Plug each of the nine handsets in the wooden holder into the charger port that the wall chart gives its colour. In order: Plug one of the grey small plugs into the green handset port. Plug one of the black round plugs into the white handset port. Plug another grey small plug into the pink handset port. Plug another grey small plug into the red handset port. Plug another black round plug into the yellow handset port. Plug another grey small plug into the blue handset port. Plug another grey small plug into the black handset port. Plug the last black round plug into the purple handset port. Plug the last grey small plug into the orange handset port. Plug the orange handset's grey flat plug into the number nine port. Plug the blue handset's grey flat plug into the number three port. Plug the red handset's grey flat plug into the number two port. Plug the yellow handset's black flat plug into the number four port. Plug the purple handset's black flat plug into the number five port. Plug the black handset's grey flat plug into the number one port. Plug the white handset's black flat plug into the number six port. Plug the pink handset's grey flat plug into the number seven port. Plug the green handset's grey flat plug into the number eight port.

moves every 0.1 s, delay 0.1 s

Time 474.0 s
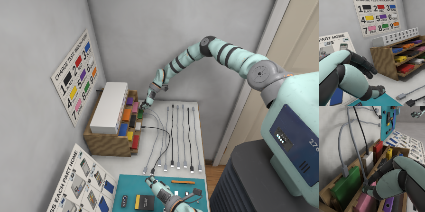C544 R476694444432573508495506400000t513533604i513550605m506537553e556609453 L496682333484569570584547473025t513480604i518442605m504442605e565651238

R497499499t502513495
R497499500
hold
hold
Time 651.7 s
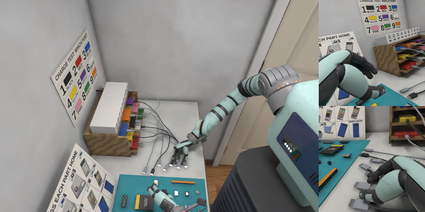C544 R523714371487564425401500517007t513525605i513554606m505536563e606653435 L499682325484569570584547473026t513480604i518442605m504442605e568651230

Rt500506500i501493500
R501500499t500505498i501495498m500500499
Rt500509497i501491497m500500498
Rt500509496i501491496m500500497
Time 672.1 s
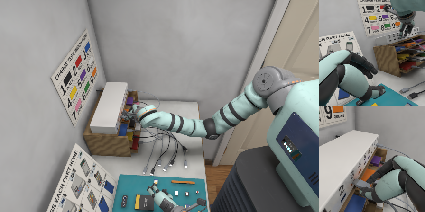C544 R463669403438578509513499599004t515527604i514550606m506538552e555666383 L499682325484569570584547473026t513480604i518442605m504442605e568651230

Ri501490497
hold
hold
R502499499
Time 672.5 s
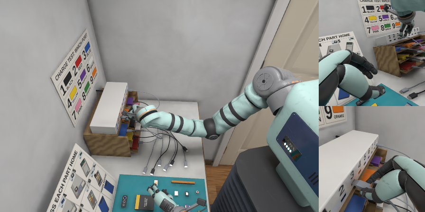C544 R463669403438578509513499599004t514527604i513550606m506538552e555666383 L499682325484569570584547473026t513480604i518442605m504442605e568651230

R502499499502499499500e499499505
R501498499504498498500
hold
R500498499
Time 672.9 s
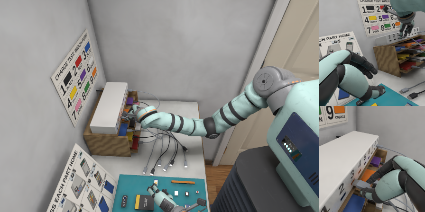C544 R463669403439579511512495599004t514527604i513550606m506538552e555666384 L499682325484569570584547473026t513480604i518442605m504442605e568651230

R499498499
Rt499508498
R500498500
R499498500
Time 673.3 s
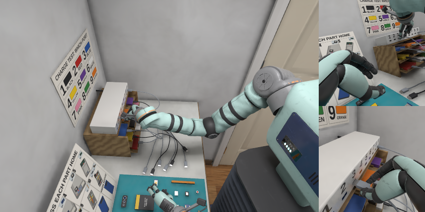C544 R463669403439579511512495599005t514527604i513550606m506538552e555665384 L499682325484569570584547473026t513480604i518442605m504442605e568651230

hold
hold
hold
hold
R500499500
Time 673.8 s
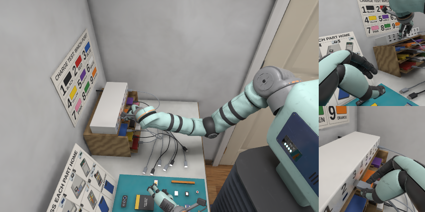C544 R462669403439579511512495599005t513527605i513549606m506538552e554665384 L499682325484569570584547473026t513480604i518442605m504442605e568651230

hold
R499498500
R499498500
hold
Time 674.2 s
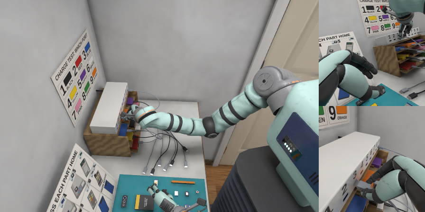C544 R462669403439579511512495599005t513527604i513550606m506538552e554665384 L499682325484569570584547473026t513480604i518442605m504442605e568651230

hold
Rt501512496i502488495m500499501
Rt502521492i504479490m500499502
Rt504531485i506470483
hold
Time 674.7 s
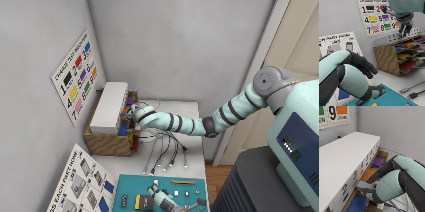C544 R462669403439579511512495599003t512528604i513549605m506537554e554665384 L499682325484569570584547473026t513480604i518442605m504442605e568651230

Ri506470483m500500499
hold
hold
hold
R498499500
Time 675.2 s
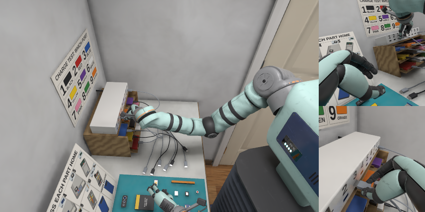C544 R462669403439579511512495599002t512528604i513549605m506537553e554665384 L499682325484569570584547473026t513480604i518442605m504442605e568651230

R497499500499501500500
R498499499499502500500
R498499498499502500500
R497499499499502501500
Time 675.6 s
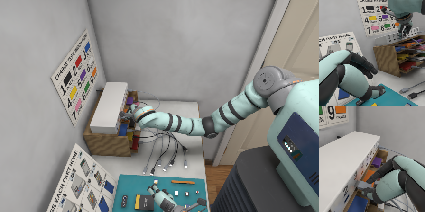C544 R461669403440579511514497599002t511529604i513549606m506537553e553664383 L499682325484569570584547473026t513480604i518442605m504442605e568651230

R496499499
R497499498500501500500
R497499498
Rt508529486m500501500
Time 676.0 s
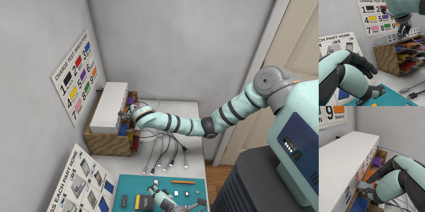C544 R461669403440579512516497599002t510529604i513549606m506537553e552664383 L499682325484569570584547473026t513480604i518442605m504442605e568651230

R497499499
R496500499
R496500499
hold
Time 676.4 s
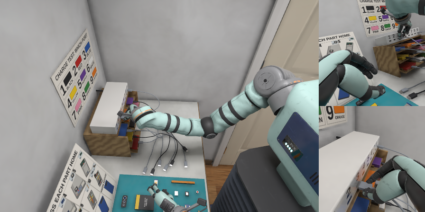C544 R460669403440579512516497599002t510529604i513549606m506538553e551663383 L499682325484569570584547473026t513480604i518442605m504442605e568650230

R496500499
hold
R496499499
Rt510529486
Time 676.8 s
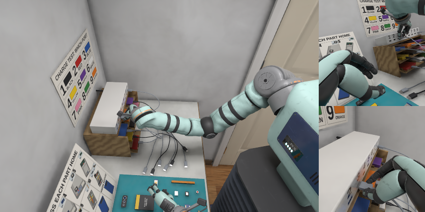C544 R460669403440579512516497599002t509529604i513549606m506538553e551663383 L499682325484569570584547473026t513480604i518442605m504442605e568650230

R496500499
R496500499
hold
hold
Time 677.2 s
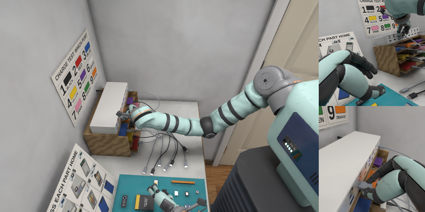C544 R459669403440579512516497599002t511529604i513549606m506538553e551663383 L499682325484569570584547473026t513480604i518442605m504442605e568650230

R498499499
hold
hold
hold
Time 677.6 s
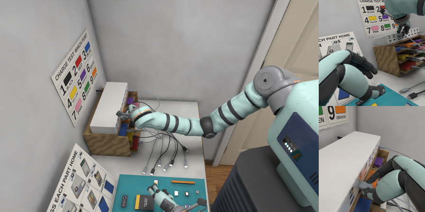C544 R459669403440579512516497599002t511529604i513549606m506538553e551663383 L499682325484569570584547473026t513480604i518442605m504442605e568651230

hold
R499499499500499500500t509523490i505475488
R501499499500498500500t509519493i504480491
R502499500499497501500t509515495i503483494
R503499500t507513496i502486495
R503499499500499500500t506511497i502488496
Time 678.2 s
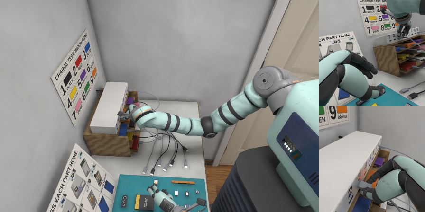C544 R460669403439578510513498599004t514528604i514550606m506538553e552664384 L499682325484569570584547473026t513480604i518442605m504442605e568651230

R503499499t504510497
R504498500t503509497i502489496
Rt502509498i502490497
Rt501508498i501491497
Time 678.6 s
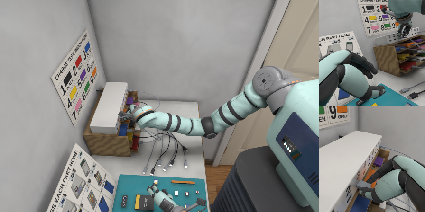C544 R460669403439579510513497599005t516526605i513549606m506538553e553664384 L499682325484569570584547473026t513480604i518442605m504442605e568651230

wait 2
Rt500508498i501492498
Rt500504499i501496499
Rt500501500i500499500
Rt500499500i500501500
Rt500498500i499502500
Rt500498500
Rt500497500i499503500
Rt499496499i500506499m500498503
Rt498498499i500505499m500499503
